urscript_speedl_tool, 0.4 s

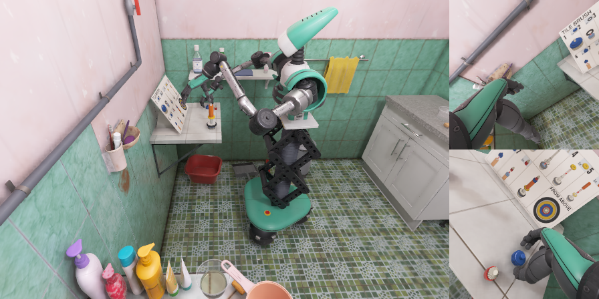R -132 813 1709, 0 100 0, -93 0 -36, 49, tips 15 15 124, 24 79 125, 6 79 125, -10 40 66, -22 39 59. L -128 464 1034, 0 100 0, 100 0 2, 96, tips 15 12 123, 21 -106 124, 4 -106 125, -13 -107 122, -28 -104 102. Base. Camera 1660, 0 59 81, 100 -1 0

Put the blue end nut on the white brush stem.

speedl(in_tool([0.001, -0.001, 0.020, 0.00, 0.00, 0.00]), a=5) # right
rq_move(124) # right
set_thumb([0.000, 0.000, 0.000]) # right
set_index([0.000, 0.000, 0.000]) # right
set_middle([0.000, 0.000, 0.000]) # right
set_ring([0.000, 0.000, 0.000]) # right
set_little([0.000, 0.000, 0.000]) # right
speedl(in_tool([0.000, 0.000, 0.000, 0.00, 0.00, 0.00]), a=5) # left
rq_move(0) # left
set_thumb([0.000, 0.000, 0.000]) # left
set_index([0.000, 0.000, 0.000]) # left
set_middle([0.000, 0.000, 0.000]) # left
set_ring([0.000, 0.000, 0.000]) # left
set_little([0.000, 0.000, 0.000]) # left
set_base([0.000, 0.000, 0.000])
